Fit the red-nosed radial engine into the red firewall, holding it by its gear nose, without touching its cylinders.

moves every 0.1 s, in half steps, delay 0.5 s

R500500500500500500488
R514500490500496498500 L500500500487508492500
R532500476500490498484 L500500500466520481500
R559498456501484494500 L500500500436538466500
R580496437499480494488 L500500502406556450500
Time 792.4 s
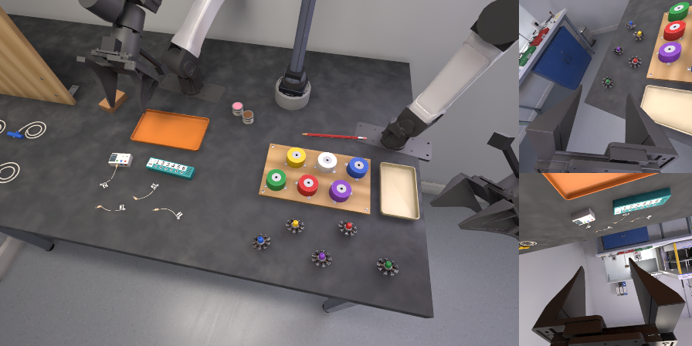C560 R425621360484558420598499480075 L583620299423548458495561579075

R594494423497480491500 L502502502384570438500
R599492416493482491488 L501502504371580432500
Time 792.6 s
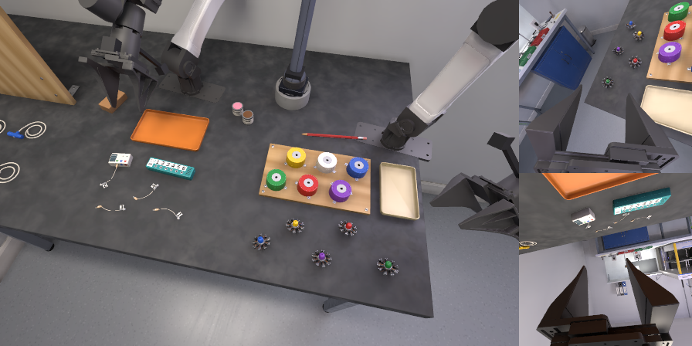C560 R425622360484558420598499480063 L583620299423548458495562579075

R602490412493484491500 L502504502365584429500
R605490408492482489488 L502504502361586427500
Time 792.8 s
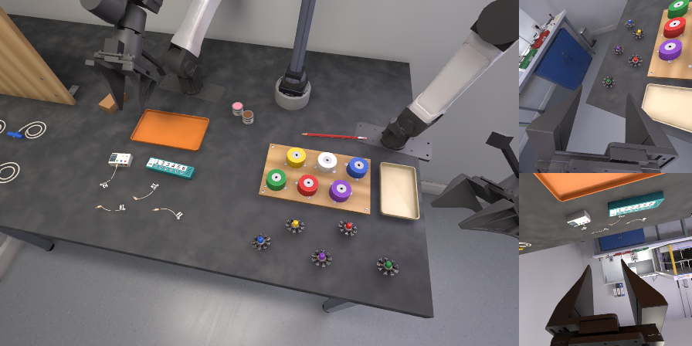C560 R428622359489559420599498485050 L583620299423548458500566575075

R607488405490482488500 L502502502361586427500
R610490401490480488500 L502502500359586426491
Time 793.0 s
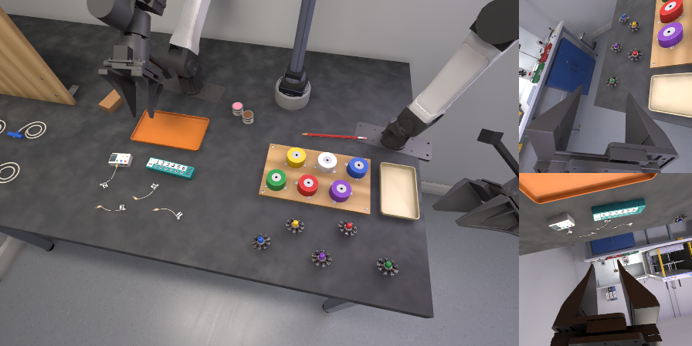C560 R436623355498561421600496495038 L583620299423548458516578561075

R610490397488478486500 L490506502377580433500
R613490393488476486500 L473512508403570445483
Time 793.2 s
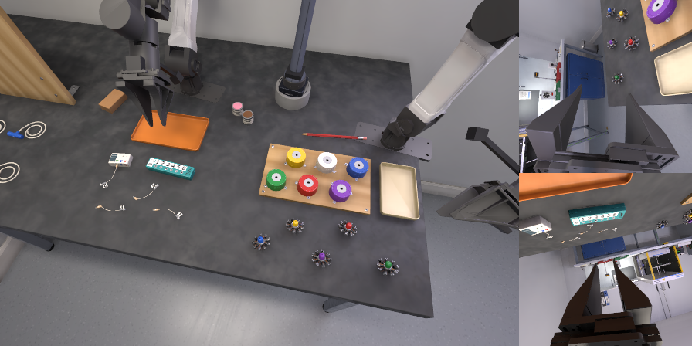C560 R445624350506562422600494503026 L583620299423549458538587531075

R617490394488474484500 L456518510428558453500
R623486395488470484500 L448524508446548458491
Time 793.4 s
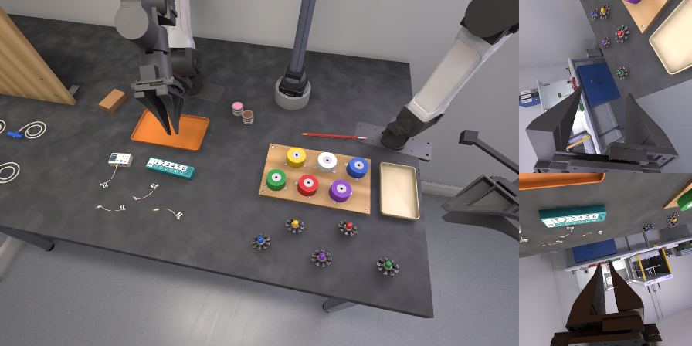C560 R453624344513563423599492510014 L583620299423549458555583495075

R624486399489468482500 L448530506454540459500
R624488401490466482500 L449534505458534459490
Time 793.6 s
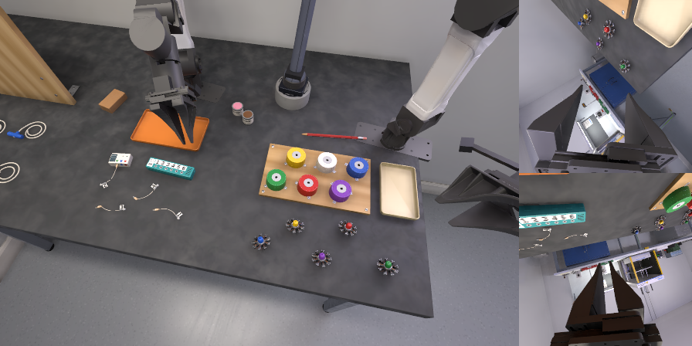C560 R462625338520563425598489517014 L583620299424549458564566460066

R621494405490466482500 L452534499460532460500
R621498407492466483500 L454534495460530460491
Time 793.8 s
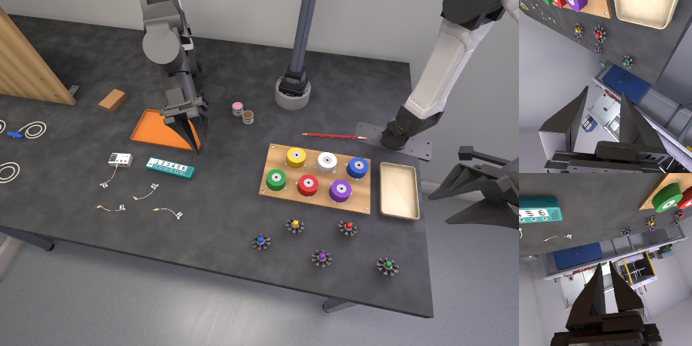C560 R469626332526562426596487523014 L580620301422549460562546436056

R622504411492464483500 L457532492461528462500
R626506416494462483500 L457534492461526462500
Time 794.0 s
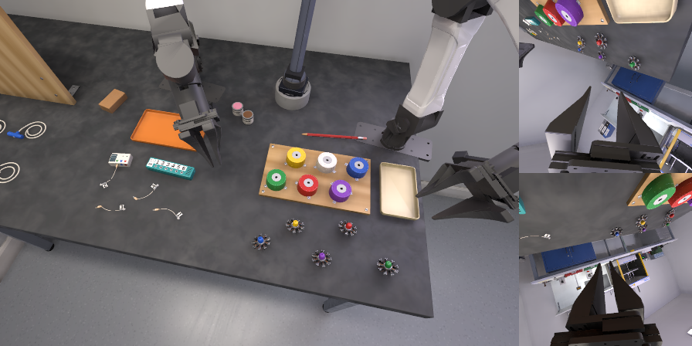C560 R478627325533561428594485530014 L575622303422551464556532424047

R627510420494462485500 L457536490461524462500
R627516424496462485500 L458538486461524462500
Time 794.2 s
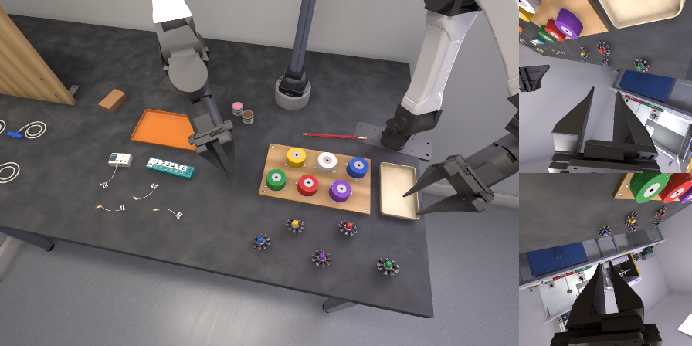C560 R486627318540559430591482537014 L570624305422554467550520416037

R613520432496464487500 L461540480461524464500
R598522442498468488500 L463542476459522464500
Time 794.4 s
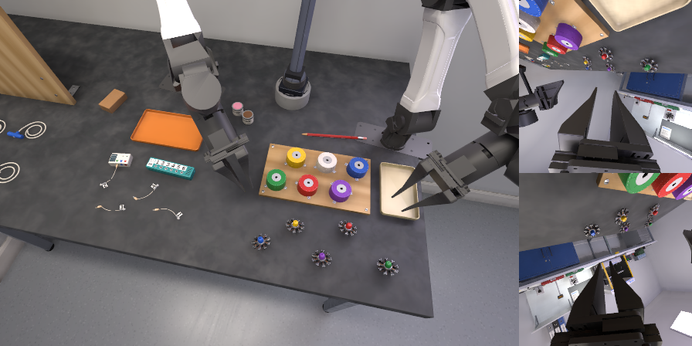C560 R495627311547558433587479544014 L565627306424557470542509410028

R577520455498472490500 L468540473461520466500
R560514466497478491500 L476536468462518470500
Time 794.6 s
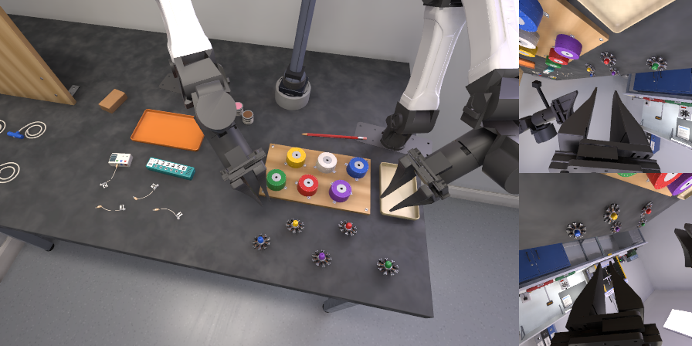C560 R504629304554556437583476551014 L561629307426561472534498406028

R539510482499484496500 L487528462467512477500
L495522463
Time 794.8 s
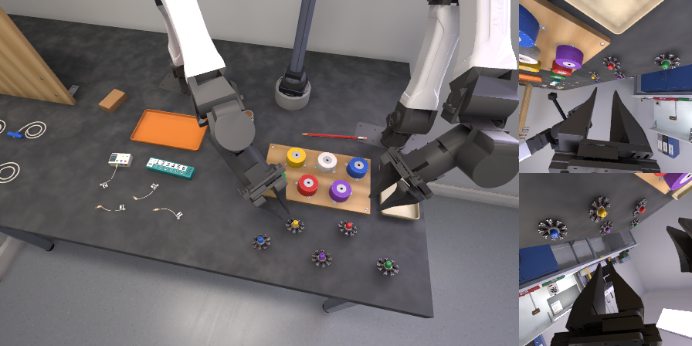C560 R513630298561553441578474558014 L556633309429565474525489404028

R512502500 L497514469
hold
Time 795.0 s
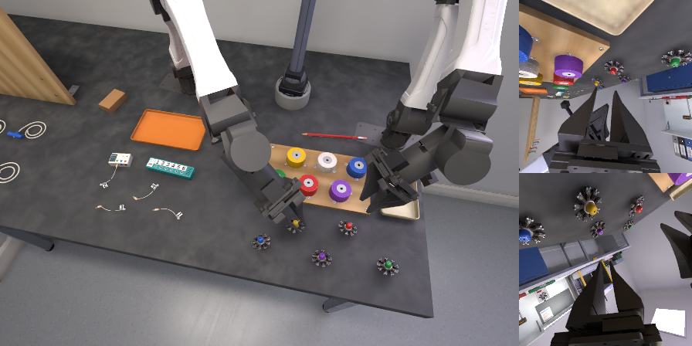C560 R520632293566551446573473563014 L553636309432569475516480403028

R503506505502496500500 L499500482
hold
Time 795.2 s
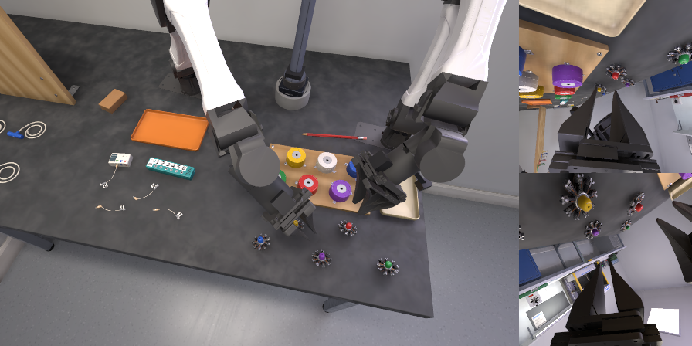C560 R524633290570550448569472566014 L551640309435571474510473404028

hold
hold
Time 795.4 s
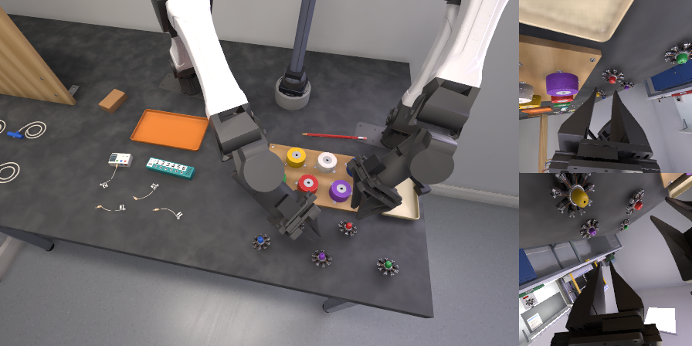C560 R526633289571549449568472568014 L550642307437573472507469405028

hold
L499502494
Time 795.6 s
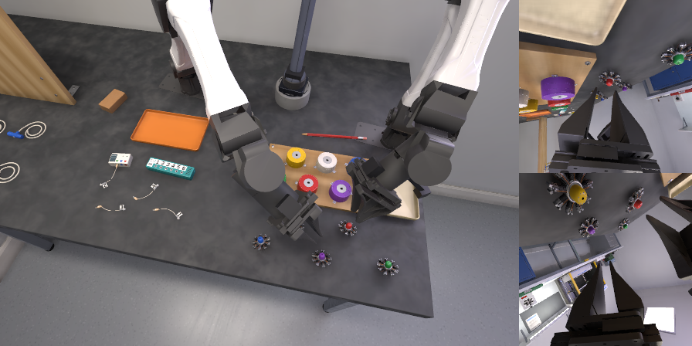C560 R526633289571548449567472568014 L550642306438572470507467406028

L496510489494502497500
L490518484495504495500
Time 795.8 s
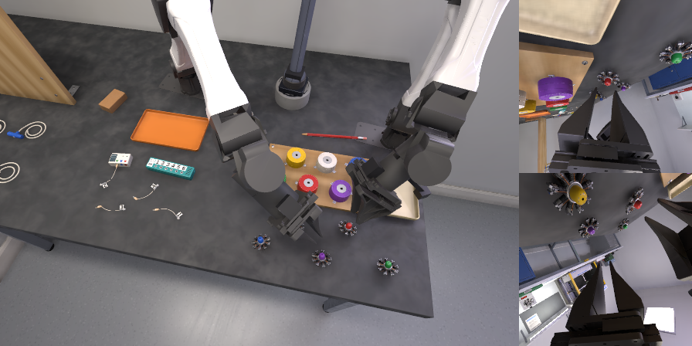C560 R526633289572549450567472568014 L550642305438572469507466406028

L489522482493504495500
L489518478
L491512478
L493506479
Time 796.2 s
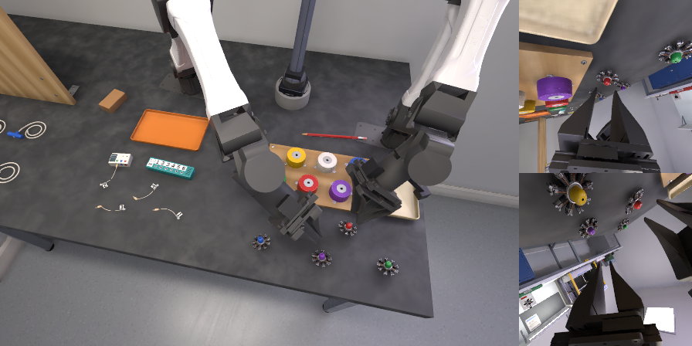C560 R526633289572548450567472568014 L550642305438572469507465406028

L494502483492500499500
hold
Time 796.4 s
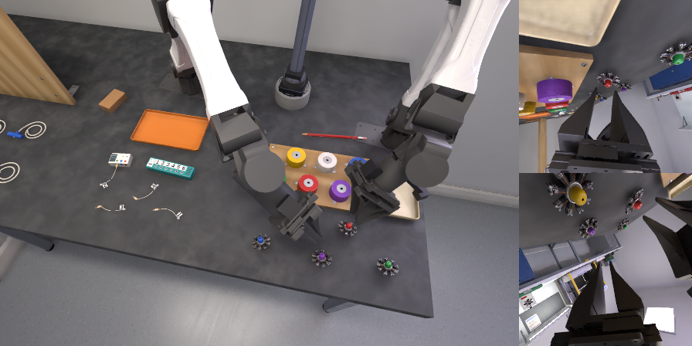C560 R526633289572548450567472568014 L550644305438573470506466406028

L498498490
hold
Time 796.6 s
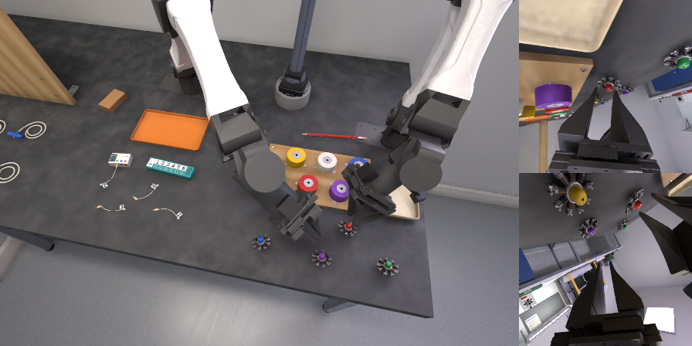C560 R526633289572548450567472568014 L549646305439573470505466406028

hold
hold
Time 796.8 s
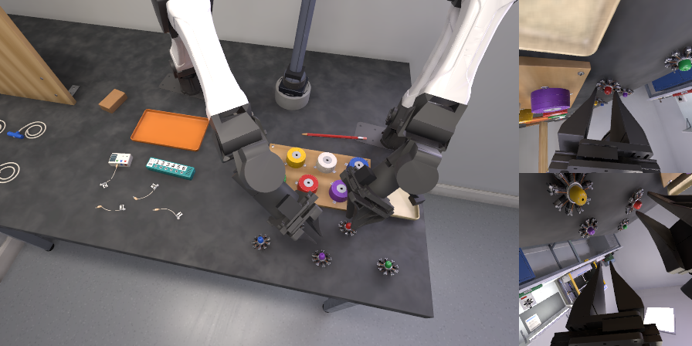C560 R526633289572548450567472568014 L548647304439573470504465406028

L501498494496500499472
hold
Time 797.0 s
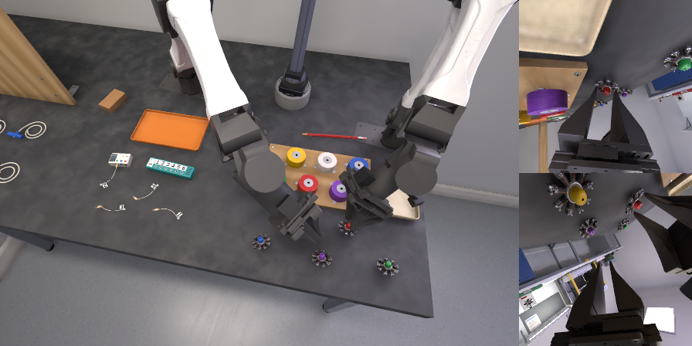C560 R526633289572548450567472568014 L548647303439573469504464407028

hold
hold
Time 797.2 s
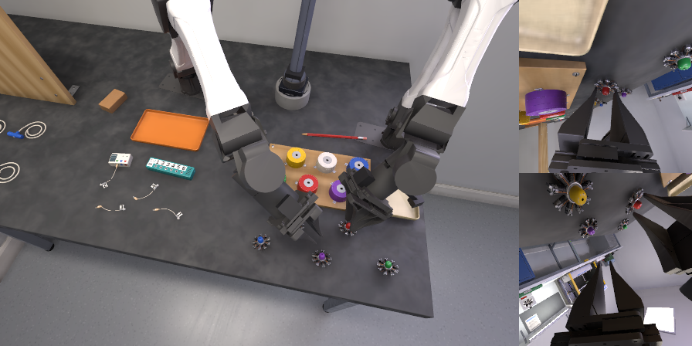C560 R526633289572548450567472568014 L548647303439573469504464407028

hold
hold
hold
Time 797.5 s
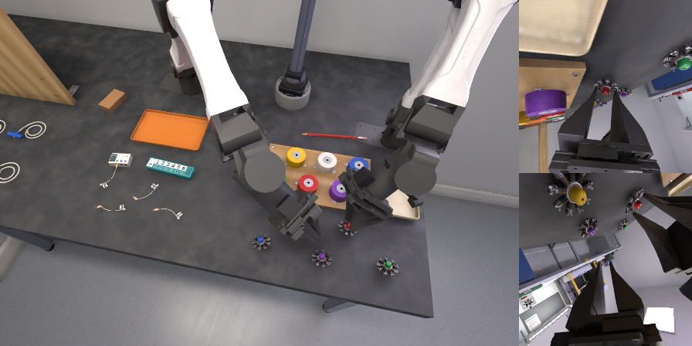C560 R526633289572548450567472568014 L548647303439573469504464407024

hold
L499480496500502502500
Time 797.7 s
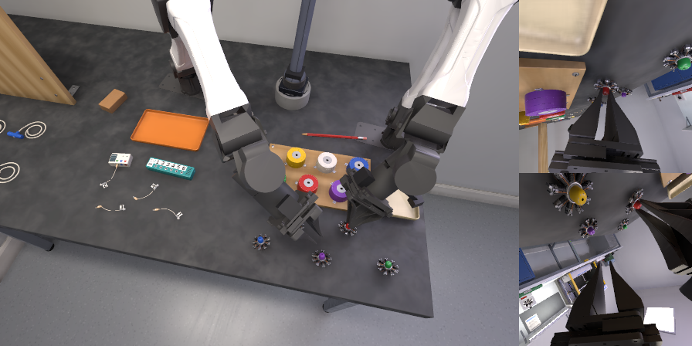C560 R526633289572548450567472568014 L548647303439573469504464407010

L498460498503506505500
L494434499514512512500
L490422511525522520500
L484422528539530526500
L475426547548536531500
L467428560552538534500
